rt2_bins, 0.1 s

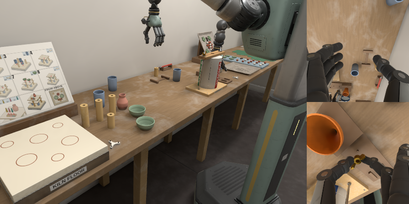R 533 -191 71, 1 0 -100, -40 -92 0, 13, tips 0 -17 145, 23 88 140, 0 14 146, -23 87 141. L 543 360 302, -1 1 -100, 97 24 -1, 64, tips 0 42 146, 23 -39 147, 0 -40 147, -23 -39 147. Base. Camera -524 1062 536, 74 -51 -44, -54 -84 5

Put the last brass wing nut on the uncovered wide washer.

0 128 128 147 128 128 128 255 128 128 128 128 128 128 128 128 128 128 128 128 128 128 128 128 128 128 126 128 128 128 128 128 128 128 128 128 128 128 128 128 128 128
